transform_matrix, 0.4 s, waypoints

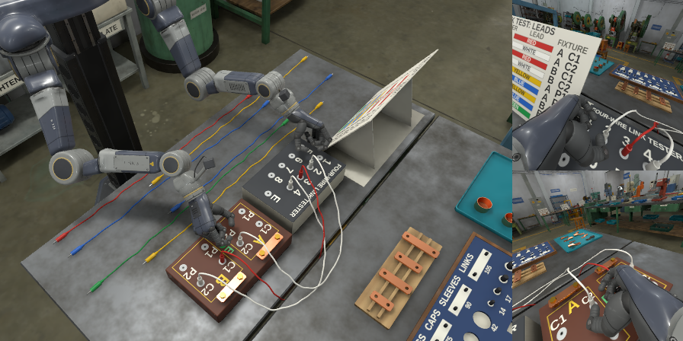R 728 -128 95, 58 42 -70, 59 -81 0, 15, tips 17 26 107, 17 69 108, 6 43 75, -10 40 66, -22 39 59. L 728 215 120, 52 -50 -69, -69 -72 0, 15, tips 17 -26 107, 17 -68 108, 6 -44 75, -10 -40 66, -21 -39 60. Base. Camera 1149 -499 1058, -42 46 -78, 74 67 -1
right matrix: 0.561 0.588 0.582 0.728 0.411 -0.809 0.421 -0.128 0.718 0.003 -0.696 0.095; gripper: 0.015; thumb: 0.017 0.026 0.107; index: 0.017 0.069 0.108; middle: 0.006 0.043 0.075; ring: -0.010 0.040 0.066; little: -0.022 0.039 0.059
left matrix: 0.501 -0.690 0.522 0.728 -0.477 -0.723 -0.499 0.215 0.722 0.001 -0.692 0.120; gripper: 0.015; thumb: 0.017 -0.026 0.107; index: 0.017 -0.068 0.108; middle: 0.006 -0.044 0.075; ring: -0.010 -0.040 0.066; little: -0.021 -0.039 0.060
base: 0.000 0.000 0.000

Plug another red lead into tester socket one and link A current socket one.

right matrix: 0.571 0.617 0.542 0.671 0.471 -0.787 0.399 -0.154 0.672 0.028 -0.740 0.127; gripper: 0.011; thumb: 0.017 0.028 0.107; index: 0.017 0.067 0.108; middle: 0.006 0.044 0.076; little: -0.021 0.039 0.059
left matrix: 0.518 -0.708 0.480 0.688 -0.530 -0.706 -0.470 0.258 0.671 -0.011 -0.741 0.152; gripper: 0.005; thumb: 0.017 -0.035 0.104; index: 0.018 -0.058 0.104; middle: 0.006 -0.044 0.071; ring: -0.010 -0.040 0.064; little: -0.021 -0.040 0.058
